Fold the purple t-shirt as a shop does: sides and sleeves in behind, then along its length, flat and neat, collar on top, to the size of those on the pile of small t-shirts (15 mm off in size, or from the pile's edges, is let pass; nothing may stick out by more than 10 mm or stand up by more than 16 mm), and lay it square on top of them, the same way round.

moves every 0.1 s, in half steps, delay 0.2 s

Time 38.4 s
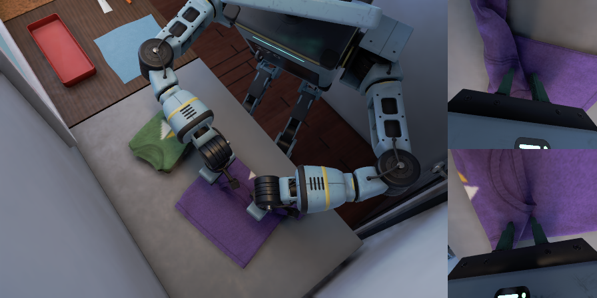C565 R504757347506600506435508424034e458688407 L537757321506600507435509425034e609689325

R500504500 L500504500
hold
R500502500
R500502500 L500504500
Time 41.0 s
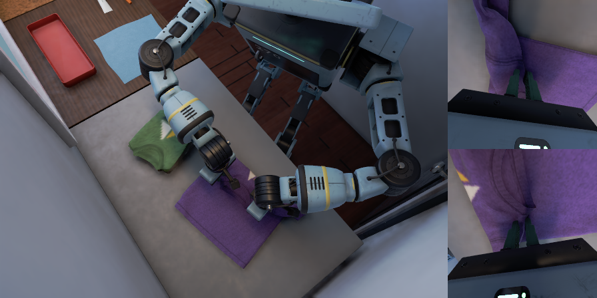C565 R504758348506600506435508424013e458688407 L538757321506600506435509425014e610689325

R500500500500500500497 L500502500500500500497
hold
R500500500500500500497 L500500500500500500497
hold
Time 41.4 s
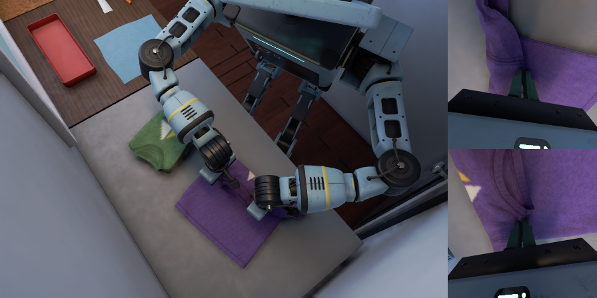C565 R504758348506600506435508424006e458688407 L538757321506600506435509425006e610689325

hold
L500502500
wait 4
R501494501 L501494501
R504486501499500501500 L503488503499498501500
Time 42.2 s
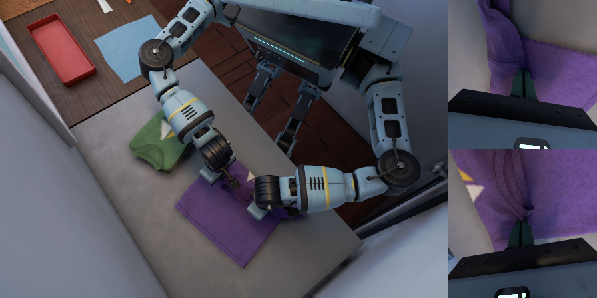C565 R504758348506600506435509424003e458688407 L538757321506600506435509425002e610689325

R506476503497500503500 L504480504497498503500
R507470507496500504500 L506476506497500503500
R509470508494500503500 L509472506494500500500
R509470508493500499500 L510472507490500499500
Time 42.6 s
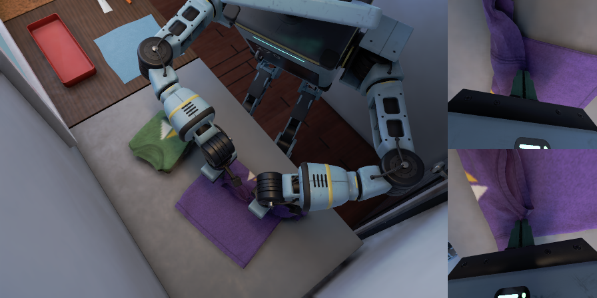C565 R505754348505600505435506424003e458687407 L538754322504600505435507424002e611688325

R510472510491500497500 L510474510489500497500
R510472513490500496500 L509476511491500497500
R509478511491500497500 L509480508493500496500
R506484508494500497500 L506486506494500497500
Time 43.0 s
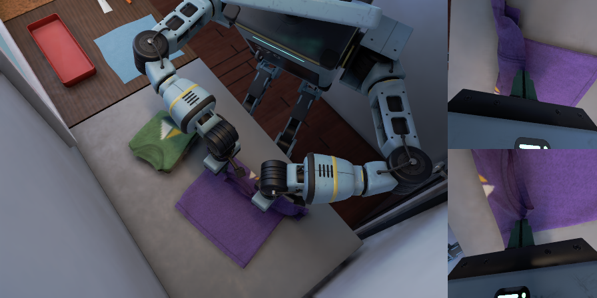C565 R507748350505600499435502424003e455683409 L540748324505600498435502424002e614684325

R504492504 L503492503
R501498501 L501498501
hold
R500500500499500501500
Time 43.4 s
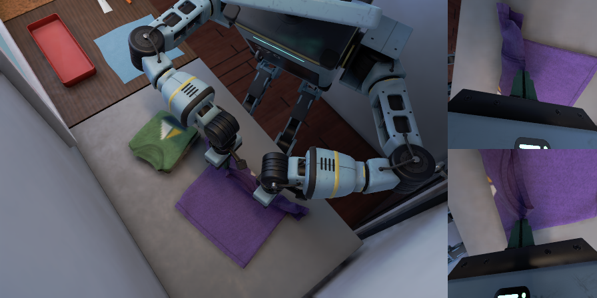C565 R508745352507600495435501424003e453681412 L541745325507600495435500424002e614682325

R500500500
hold
hold
R501500501
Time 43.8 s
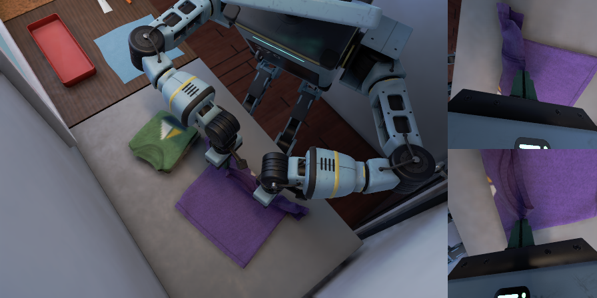C565 R508745352506600494435500424003e453681411 L541745325507600495435501424002e614682325

R506494506499500499500 L506494506499500499500
R513488513497500497500 L513488513497500497500
R520480522496500496500 L519482521494500494500
R526478528496500493500 L522478527494500494500e510478501
R526480531496500493500 L524480527496500493500
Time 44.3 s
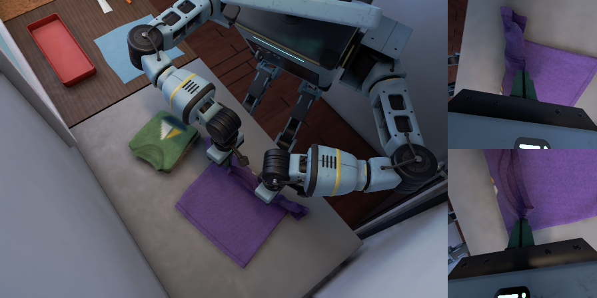C565 R510743354508599493435500424003e452680412 L543744327508599494435500424002e615682325

R526486531496500493500 L526486528494500492500
R527490529494500492500 L526490528494500492500
R527494529494500492500 L527494526496500493500
R527500529494500494500e493496507 L527498526494500494500
